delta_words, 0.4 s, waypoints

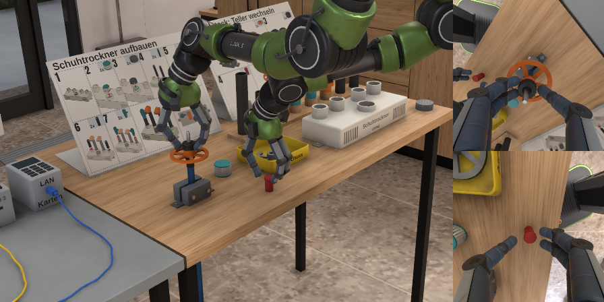R 64 640 1311, 6 100 -4, 78 -7 -62, 35, tips 0 -27 145, 12 26 146, -12 25 147. L -110 547 1289, 8 100 -1, -99 9 14, 28, tips 0 23 145, 12 -22 147, -12 -22 147. Base. Camera 685, -2 41 91, 100 5 0

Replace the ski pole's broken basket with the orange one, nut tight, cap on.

R right 1 down 17 near 1 tipnear 1 tipleft 1t500500500i500501500m500500500 L right 1 ccw 49 open 8t500503500i500496500m500496500 B500500500
